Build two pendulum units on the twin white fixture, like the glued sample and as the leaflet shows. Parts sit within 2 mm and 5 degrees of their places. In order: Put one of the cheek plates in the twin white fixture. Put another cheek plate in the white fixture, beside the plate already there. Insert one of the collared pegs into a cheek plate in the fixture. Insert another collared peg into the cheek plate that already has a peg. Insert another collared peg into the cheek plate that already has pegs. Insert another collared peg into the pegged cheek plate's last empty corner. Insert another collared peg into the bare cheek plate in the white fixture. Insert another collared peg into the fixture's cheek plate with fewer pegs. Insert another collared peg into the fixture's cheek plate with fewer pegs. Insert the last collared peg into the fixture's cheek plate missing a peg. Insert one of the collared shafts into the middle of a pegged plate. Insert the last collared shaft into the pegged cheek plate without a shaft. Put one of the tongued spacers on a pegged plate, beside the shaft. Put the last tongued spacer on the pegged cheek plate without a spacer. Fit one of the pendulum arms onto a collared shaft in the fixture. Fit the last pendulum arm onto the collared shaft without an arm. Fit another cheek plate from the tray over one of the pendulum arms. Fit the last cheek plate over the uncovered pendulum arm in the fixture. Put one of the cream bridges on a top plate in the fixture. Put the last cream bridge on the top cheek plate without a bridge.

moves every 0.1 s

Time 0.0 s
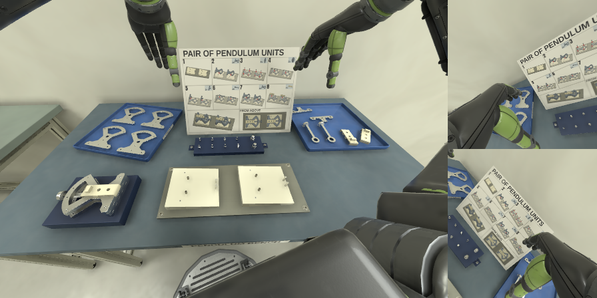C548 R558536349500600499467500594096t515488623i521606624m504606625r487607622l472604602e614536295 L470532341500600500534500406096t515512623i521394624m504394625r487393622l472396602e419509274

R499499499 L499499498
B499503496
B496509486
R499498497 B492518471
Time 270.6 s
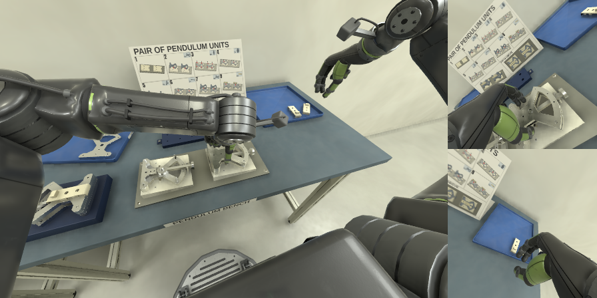C548 R579554362499600500491500600015t515532624i524562625m506562626r490540566l479539559e621544285 L500583323496600501525502403052t515487625i524420626m506420625r490460566l479461559e432526287

L492476499500497500500
L480479501500493500500
L466489504501488500500e482492493
L455498506501484500500e476497492
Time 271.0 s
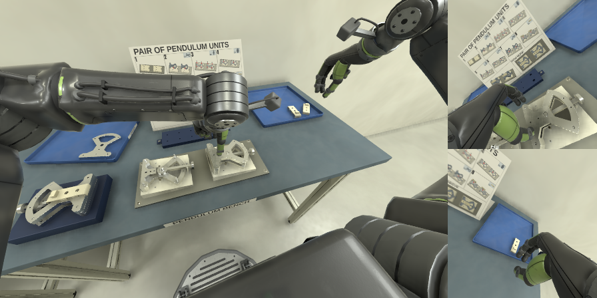C548 R579555362499600500491500600015t515532624i524562625m506562626r490540566l479539559e621544286 L492576324496600501535502407054t515488625i524419626m506419625r490460566l479461559e427522285

L449501507501482500500e472501491
L447503507500481499500e471503490
L446503507500481500500
L446502506501481500500
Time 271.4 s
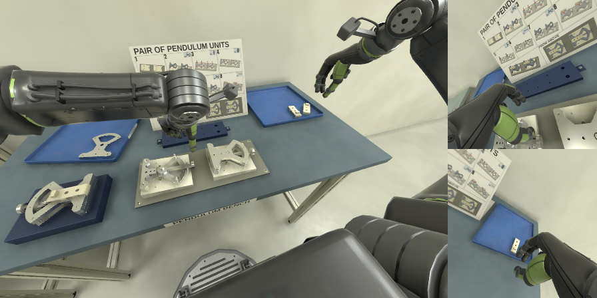C548 R579554362499600500491500600015t515532624i524562625m506562626r490540566l479539559e621544286 L470577328496600500560502420054t515488625i524419626m506419625r490460566l479461559e414523280

L446502506501481500500e477493485
L446503507501481500500e480490484
L446501507501481500500e481497486
L446502507500481500500e480505488
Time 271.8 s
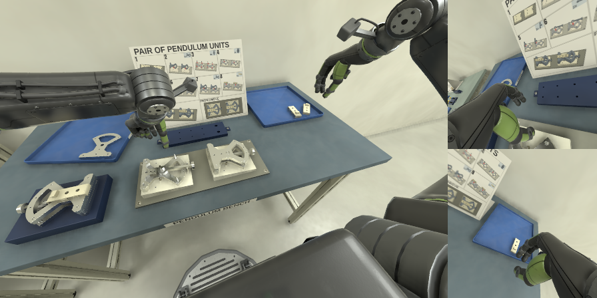C548 R579555362499600500491500600015t515532624i524562625m506562626r490540566l479539559e621544286 L446578331497600501580503440054t515488625i524419626m506419625r490460566l479461559e404522273

L446502507500481500500e482506489
L446502507501481500500e484506490
L447502507501481500500e486506491
L447502507501480500500e489506493
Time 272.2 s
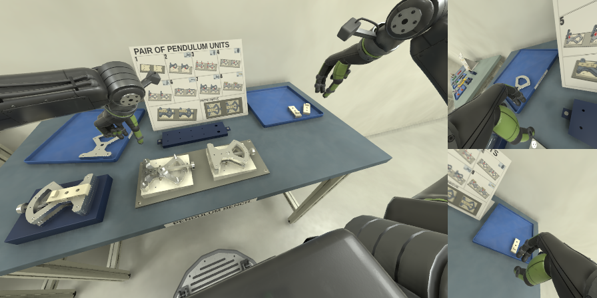C548 R579554362499600500491500600015t515532624i524562625m506562626r490540566l479539559e621544285 L423580334497600500594502465054t515488625i524419626m506419625r490460566l479461559e397525268

L446502506501480500500e490507494
L446502506501481500500e492507496
L448502506500482500500e495507498
L454505506500484500500e498508501
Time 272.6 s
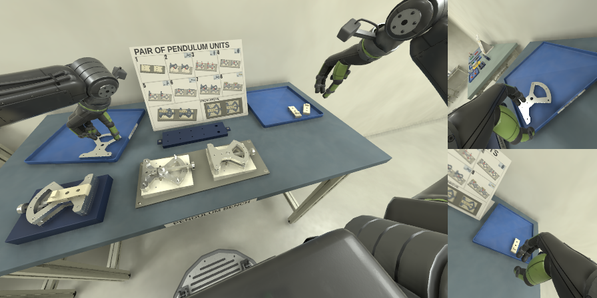C548 R579555362499600500491500600015t515532624i524562625m506562626r490540566l479539559e621544285 L400581337498600500600502494054t515488625i524419626m506419625r490460566l479461559e393528267

L463509505501487500500e499509502
L475511503501491500500
L487511500
L496508499
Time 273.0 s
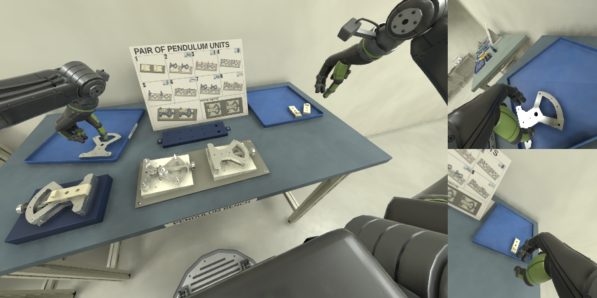C548 R579554362499600500491500600015t515532624i524562625m506562626r490540566l479539559e622544285 L389585339499600500600501507054t515488625i524419626m506419625r490460566l479461559e393531267

hold
L499500499
L499499499500499500500
hold
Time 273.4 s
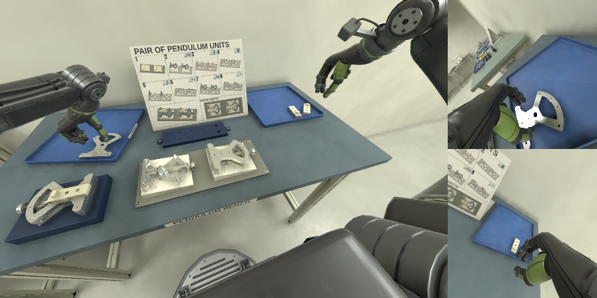C548 R579554362499600500491500600015t515532624i524562625m506562626r490540566l479539559e621544285 L389587339498600500600502508054t515488625i524419626m506419625r490460566l479461559e392532267

hold
hold
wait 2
L500503499
L499508499
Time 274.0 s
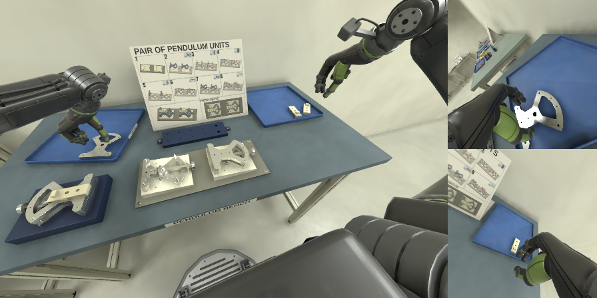C548 R579554362499600500491500600015t515532624i524562625m506562626r490540566l479539559e621544285 L389588339498600500600502508054t515488625i524419626m506419625r490460566l479461559e393532268

L499515498500501500500
L499518498
L499516498
L500509499501500500500
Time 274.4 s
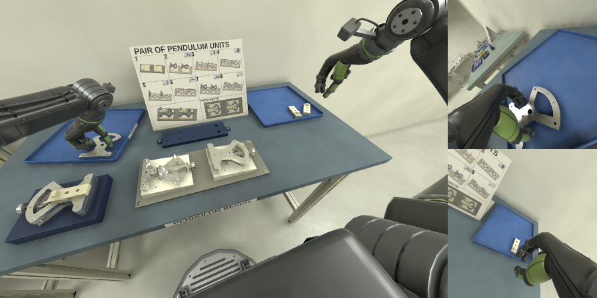C548 R579554362499600500491500600015t515532624i524562625m506562626r490540566l479539559e622544285 L389595339498600500600502507054t515488625i524419626m506419625r490460566l479461559e392536268

L500504499
hold
hold
Lt500495500i500505500m500505500
hold
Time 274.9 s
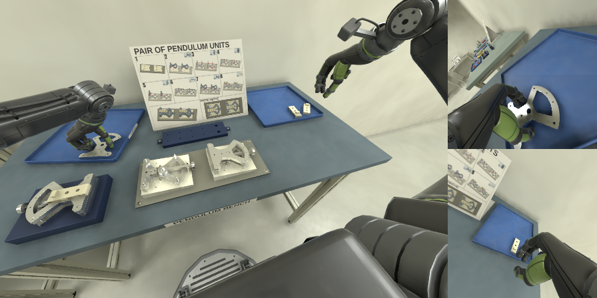C548 R579554362499600500491500600015t515532624i524562625m506562626r490540566l479539559e621544285 L389595339498600500600502507053t515488625i524420626m506420625r490460566l479461559e391536268

Lt500495500i500505500m500505500
Lt500495500i500505500m500505500
Lt500495500i500506500m500505500
Li500506500m500505500
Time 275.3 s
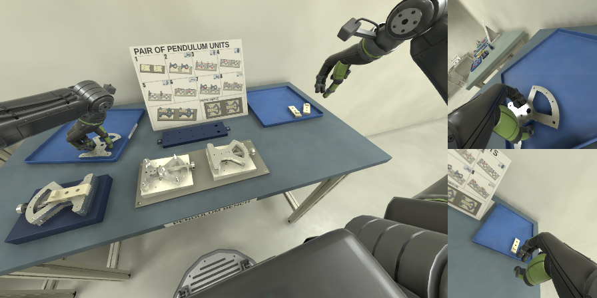C548 R579554362499600500491500600015t515532624i524562625m506562626r490540566l479539559e621544285 L389595339498600500600502507043t515485625i524427626m506427625r490460566l479461559e391536268

Lt500494500i500500499m500499500
Li500499500m500498500
Lt500493499
Lt500493499
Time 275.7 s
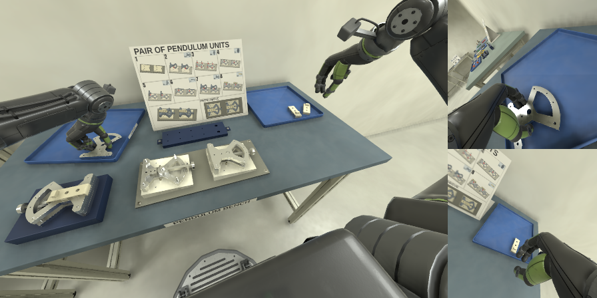C548 R579554362499600500491500600015t515532624i524562625m506562626r490540566l479539559e621544285 L389595339498600500600502507039t515481625i524427626m506426625r490460566l479461559e391536268

Lt500494500
Lt500497500i500503500m500501500
Lt501488498i499507499m500506499r500500498l500499499
Lt501478494i499512497m500510497r500500497l501500497
Lt502471491i498514496m500512496l501500497
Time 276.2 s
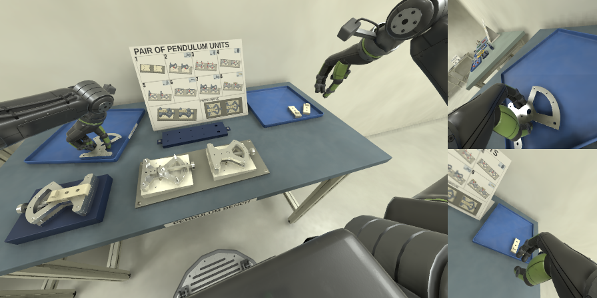C548 R579554362499600500491500600015t515532624i524562625m506562626r490540566l479539559e621544285 L389595339498600500600502507033t515478625i524429626m506429625r491460564l479461558e391536268

Lr500500497l501500497
Lt503471490i498515496m499513496r499500497
Ll500500498
Lr500500497l500500498
hold
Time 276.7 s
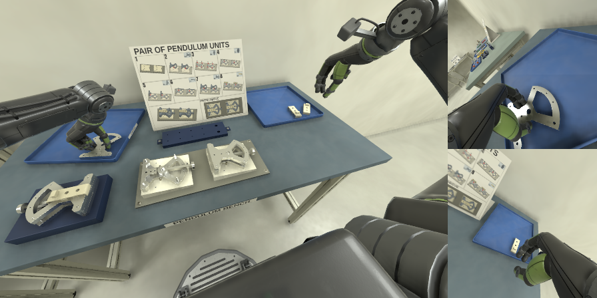C548 R579554362499600500491500600015t515532624i524562625m506562626r490540566l479539559e621544285 L389595339498600500600502507032t515477624i523430625m506430625r490460560l479461554e391536268

Lr500499497l500499498
L499496499
L499490499
L500484499r500499499l500499499
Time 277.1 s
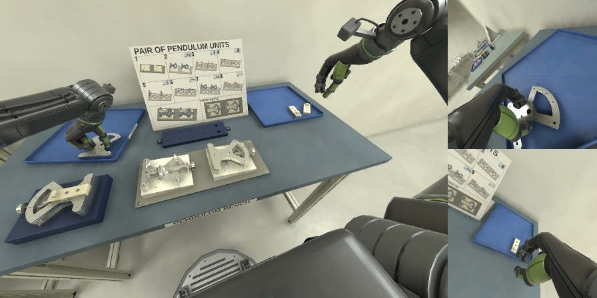C548 R579554362500600500491500600015t515532624i524562625m506562626r490540566l479539559e622544285 L389594339498600500600502507032t515477624i523429625m506429625r490459557l479460552e392536268

L500484499
L500488499e502493500
L500493499r499499499l500499499e502494500
hold
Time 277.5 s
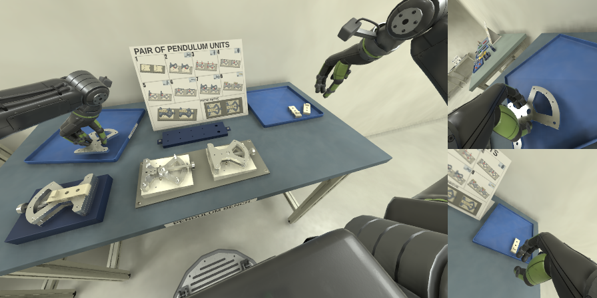C548 R579554362499600500491500600015t515532624i524562625m506562626r490540566l479539559e622544285 L389589339498600500600502507032t515477624i523429625m506429625r490458557l478459551e392533267

hold
L500492499
L501485498500501500500
L507480495500504500500
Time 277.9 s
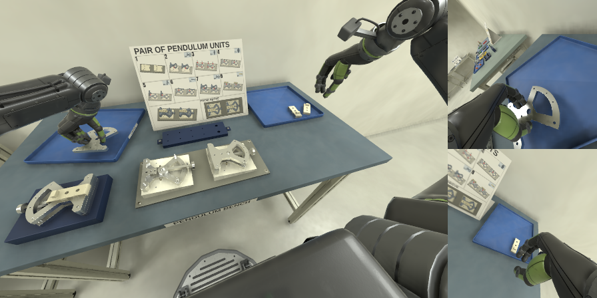C548 R579554362499600500491500600015t515532624i524562625m506562626r490540566l479539559e622544285 L389587339498600500600502507032t515477624i523429625m506429625r489458556l478458551e392532267

L514480491500509500500
L525484487500516501500
L535490482500522501500
L541494480499525500500e492490486
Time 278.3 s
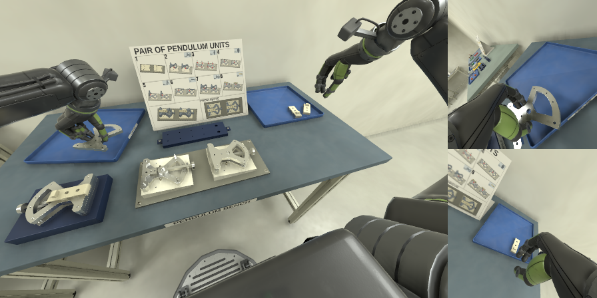C548 R579554362499600500491500600015t515532624i524562625m506562626r490540566l479539559e622544285 L400580334497600501599503484032t515477624i523429625m506429625r489458556l478458551e389528262

L542495479499526500500t502472491r500499500e494490488
L542494479499526501500e496491490
L542494479499526501500
L543494479499526500500
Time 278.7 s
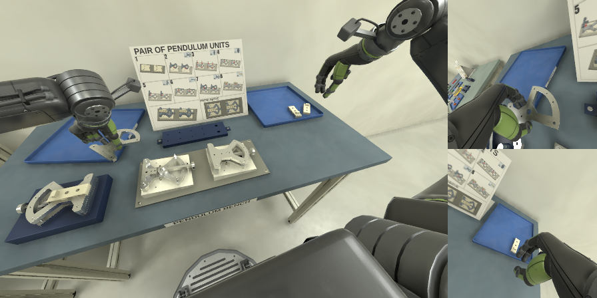C548 R579555362499600500491500600015t515532624i524562625m506562626r490540566l479539559e621544285 L418579325495600501585504448032t515477624i523430625m506429625r490457556l478458551e387524258

L543493479499526500500
L542493479498526500500
L542494479498527500500e503492499
L542494479499526501500
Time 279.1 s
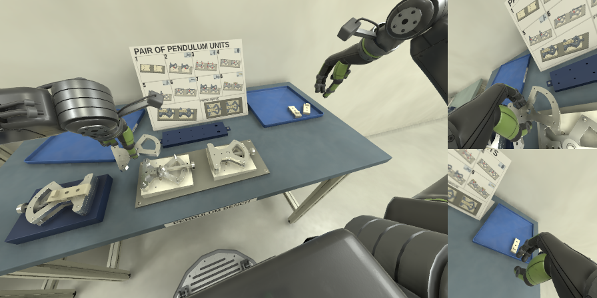C548 R579554362499600500491500600015t515532624i524562625m506562626r490540566l479539559e621544286 L437576317495600500558503419032t515477624i523430625m506429625r490457556l478458551e388521257

L540495480499525501500
L533500483499521500500
L525505487499516500500
L514508492499509500500
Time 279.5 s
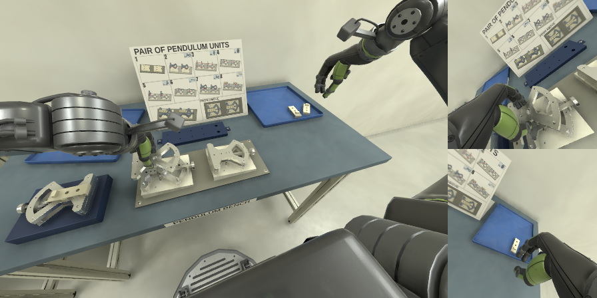C548 R579555362499600500491500600015t515532624i524562625m506562626r490540566l479539559e621544286 L451577310493600501530503405032t515477624i523430625m506429625r490457556l478458551e390520259

L506509496499504499500
hold
L499501499
hold
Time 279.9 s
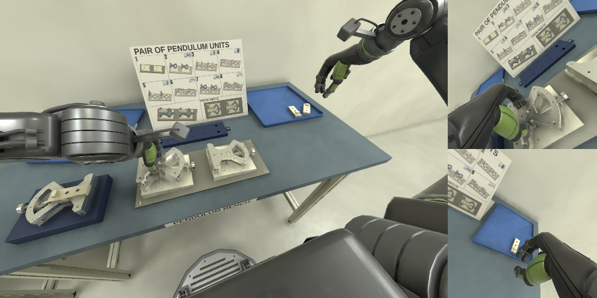C548 R579555362499600500491500600015t515532624i524562625m506562626r490540566l479539559e621544286 L453579309494600500527502404032t515477624i523430625m506429625r490457556l478458551e390522260

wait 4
L499500499
L499502499501500500500
L499504499
L499504499501500500500
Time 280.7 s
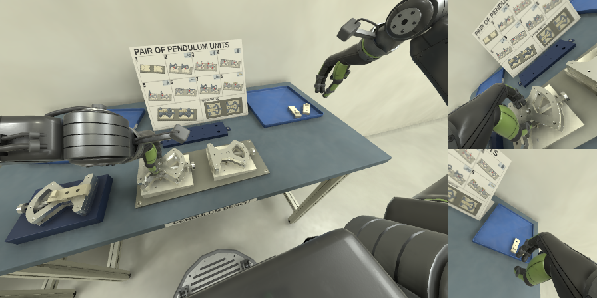C548 R579555362499600500491500600015t515532624i524562625m506562626r490540566l479539559e621544286 L453581309494600501527502404032t515477624i523430625m506429625r490457556l478458551e390522260

L499504499
L499504498
L499503498
L499503499
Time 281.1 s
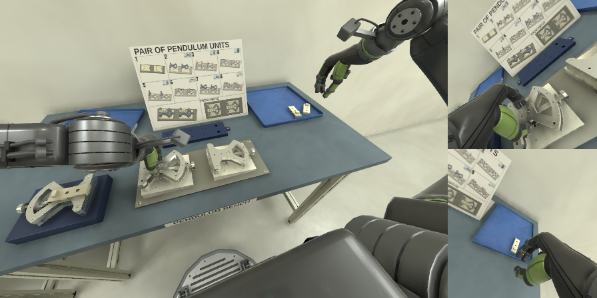C548 R579555362499600500491500600015t515532624i524562625m506562626r490540566l479539559e621544286 L453583309494600501527503404032t515477624i523430625m506429625r490457556l478458551e389524261

L499504499
L499504499
L499502499
hold
